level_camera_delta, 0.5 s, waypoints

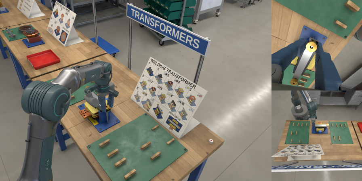R -133 799 815, 0 100 -1, -67 0 -75, 31. Base. Camera 929, 3 63 77, 100 -4 0

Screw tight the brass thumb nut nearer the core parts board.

R498501516500640500469 B500500500
